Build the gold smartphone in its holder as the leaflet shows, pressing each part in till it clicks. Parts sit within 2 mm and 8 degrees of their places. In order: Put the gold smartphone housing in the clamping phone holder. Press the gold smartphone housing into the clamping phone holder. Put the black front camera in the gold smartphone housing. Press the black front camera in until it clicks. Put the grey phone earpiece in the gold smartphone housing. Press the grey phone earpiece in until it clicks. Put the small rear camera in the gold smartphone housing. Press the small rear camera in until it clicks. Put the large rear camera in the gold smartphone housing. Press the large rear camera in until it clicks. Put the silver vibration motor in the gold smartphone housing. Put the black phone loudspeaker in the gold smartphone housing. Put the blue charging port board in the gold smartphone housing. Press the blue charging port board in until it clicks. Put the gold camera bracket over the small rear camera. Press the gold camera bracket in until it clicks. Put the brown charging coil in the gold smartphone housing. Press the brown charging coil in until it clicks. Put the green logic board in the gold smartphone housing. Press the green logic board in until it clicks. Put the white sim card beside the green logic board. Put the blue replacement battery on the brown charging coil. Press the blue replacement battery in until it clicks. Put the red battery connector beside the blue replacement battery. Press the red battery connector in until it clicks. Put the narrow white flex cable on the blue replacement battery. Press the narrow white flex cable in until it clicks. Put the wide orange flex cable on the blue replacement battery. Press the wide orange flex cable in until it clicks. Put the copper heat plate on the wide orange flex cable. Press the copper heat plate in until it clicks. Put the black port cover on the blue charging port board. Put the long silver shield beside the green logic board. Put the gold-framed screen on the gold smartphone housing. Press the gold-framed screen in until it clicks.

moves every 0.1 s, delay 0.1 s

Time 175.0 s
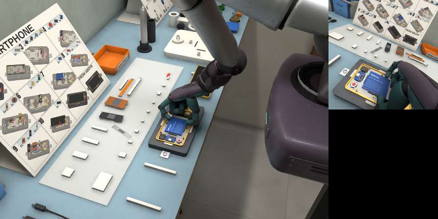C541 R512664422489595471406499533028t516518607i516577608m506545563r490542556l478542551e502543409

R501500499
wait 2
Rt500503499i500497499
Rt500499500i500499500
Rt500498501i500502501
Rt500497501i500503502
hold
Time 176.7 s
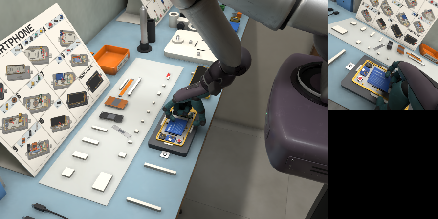C541 R519662418500599485406505532032t515514609i516580610m506543573r490541563l478539557e499540399

R504502498502500498500
R502505500r500500502l501499502
R501507500
R501506500i499500500r500499501l500500501
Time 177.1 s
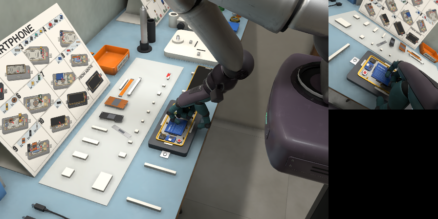C541 R520663417502599486406506533032t515514609i516579609m506544574r490541565l479539559e499541398

hold
R502504499
R502499499
R503491499i499502503e501492494
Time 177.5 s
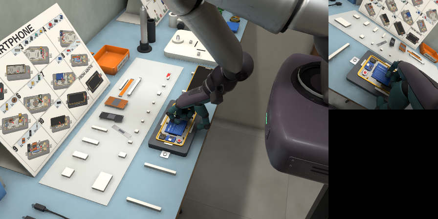C541 R520663417501599487406506533032t515514609i516578608m506544574r490540566l479539560e498541398

R502488500
R501490500
Ri500499499
hold
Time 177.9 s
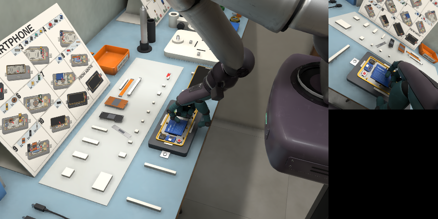C541 R520660417502599487406506533033t515514609i515580610m506544574r490540566l479539560e499538397

hold
R500497513t501505498i501495498
R498494527500500501500t502512498i502489499
R495494545i502489499
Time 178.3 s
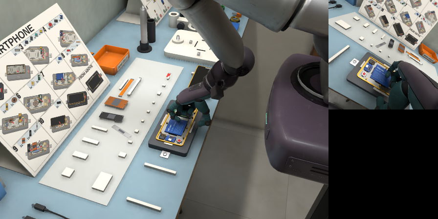C541 R520660420502599486406506533028t516517608i516576608m506544574r490540566l479539560e500537399

R493497558501499502500t501510499i501488500e510500527
R492499566501499502500i500495500e511506530
R493500568501499502500t500504500i500495500e511509531
R492499568t500505500i500496500e513510531
